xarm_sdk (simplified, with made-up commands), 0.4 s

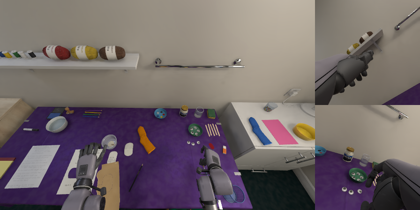R 417 -296 186, 30 10 -95, 84 -50 21, 16, tips 15 24 109, 23 67 110, 5 44 74, -11 40 66, -27 37 59. L 458 270 303, 71 0 -71, -71 0 -71, 0, tips 64 -96 79, 24 -81 105, 5 -84 111, -14 -78 106, -33 -68 91. Base. Head -6 50. Camera 237 -8 917, 64 -7 -77, -11 -99 0
right.set_servo_cartesian([416.8, -295.9, 185.9, 167.4, -13.6, 62.4])
right.set_gripper_position(144)
right.move_thumb(15.4, 24.0, 108.5)
right.move_index(22.7, 66.8, 109.8)
right.move_middle(5.0, 43.7, 74.0)
right.move_ring(-11.3, 40.5, 66.2)
right.move_little(-26.9, 37.1, 59.4)
left.set_servo_cartesian([458.3, 270.4, 302.6, -135.0, -0.1, -89.9])
left.set_gripper_position(0)
left.move_thumb(64.0, -95.5, 79.4)
left.move_index(24.1, -80.6, 105.2)
left.move_middle(5.0, -84.1, 110.9)
left.move_ring(-13.9, -78.2, 105.6)
left.move_little(-32.9, -68.4, 90.7)
base.move(0.0, 0.0, 0.0)
head.move(-6.0, 50.0)

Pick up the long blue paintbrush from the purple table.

right.set_servo_cartesian([393.7, -312.3, 156.2, 177.4, -12.1, 45.9])
right.set_gripper_position(111)
right.move_thumb(15.5, 26.5, 108.1)
right.move_index(21.9, 64.0, 109.8)
right.move_middle(5.0, 43.5, 74.6)
right.move_ring(-11.2, 40.5, 66.1)
right.move_little(-26.9, 37.1, 59.3)
left.set_servo_cartesian([458.6, 270.1, 302.4, -135.0, -0.1, -89.9])
left.move_thumb(64.1, -95.4, 79.4)
left.move_index(24.2, -81.2, 105.4)
left.move_middle(5.0, -84.2, 110.8)
left.move_ring(-14.3, -78.3, 105.6)
left.move_little(-32.5, -68.5, 90.6)
base.move(0.0, -0.1, 0.0)
head.move(-5.9, 50.0)
